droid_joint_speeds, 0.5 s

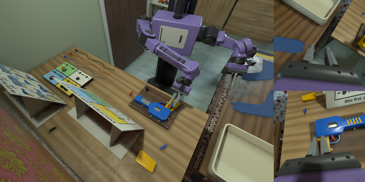R joints 99 -17 77 53 33 96 61, 629 124 71, 67 -19 -72, -27 -96 0, 13. L joints 151 108 52 136 36 106 4, 440 402 135, 61 9 -79, 15 -99 0, 36. Torso joints 579. Base. Camera 1100 77 707, -59 -21 -78, -35 94 1

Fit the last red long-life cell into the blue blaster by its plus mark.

[-0.03, -0.03, 0.10, -0.17, 0.15, 0.01, -0.20, 0.90, 0.00, 0.00, 0.00, 0.00, 0.00, 0.00, 0.00, 0.62, 0.000, 0.000, 0.000, 0.000]
